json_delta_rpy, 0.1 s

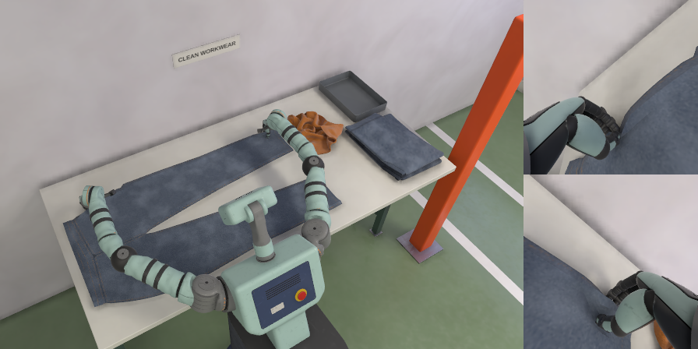R 806 -412 13, 0 0 -100, 95 -30 0, 17, tips 13 26 104, 18 56 105, 4 56 105. L 788 445 12, 0 0 -100, -94 -35 0, 0, tips 14 -38 99, 18 -48 103, 4 -52 103. Base. Camera -541 490 1554, 55 -36 -75, -52 -85 3

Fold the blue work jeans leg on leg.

{"right": {"grip": 0.12, "thumb": {"thumb_x": 0.7, "thumb_y": 6.6, "thumb_z": -0.9}, "index": {"index_x": 0.0, "index_y": -4.6, "index_z": -1.1}, "middle": {"middle_x": 0.0, "middle_y": -2.5, "middle_z": -1.0}}, "left": {"position": {"x": -0.5, "y": 0.0, "z": 0.0}, "thumb": {"thumb_x": -1.1, "thumb_y": 1.0, "thumb_z": 1.3}}}
